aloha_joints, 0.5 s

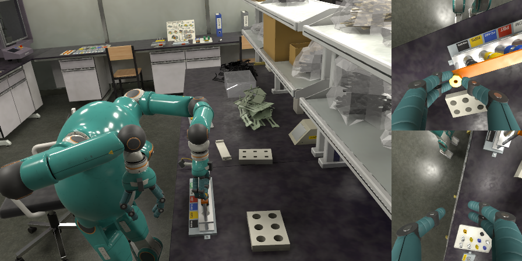R joints 81 104 -50 114 112 -100 3, 360 -398 1100, 0 0 -100, 85 53 0, 42, tips 0 -30 146, 12 29 146, -12 29 147. L joints 104 16 -69 75 -91 93 165, 444 -115 980, 2 -2 -100, 8 100 -2, 15, tips 0 16 145, 12 -15 146, -12 -16 146. Torso joints 470. Base. Camera 770 -1092 1702, -30 86 -42, 95 29 -8
[1.807, 0.278, -1.211, 1.304, -1.584, 1.616, 2.881, 0.12, 0.000, 0.016, 0.145, 0.012, -0.015, 0.146, -0.012, -0.016, 0.146, 1.410, 1.814, -0.867, 1.982, 1.949, -1.739, 0.047, 0.33, 0.000, -0.030, 0.146, 0.012, 0.029, 0.146, -0.012, 0.029, 0.147, 0.470, 0.000, 0.000, 0.000]

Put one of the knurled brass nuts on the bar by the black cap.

[1.797, 0.272, -1.219, 1.301, -1.592, 1.605, 2.880, 0.00, 0.000, 0.007, 0.141, 0.012, -0.009, 0.143, -0.012, -0.008, 0.143, 1.409, 1.814, -0.867, 1.980, 1.948, -1.739, 0.046, 0.33, 0.000, -0.029, 0.145, 0.012, 0.029, 0.146, -0.012, 0.029, 0.147, 0.470, 0.000, 0.000, 0.000]
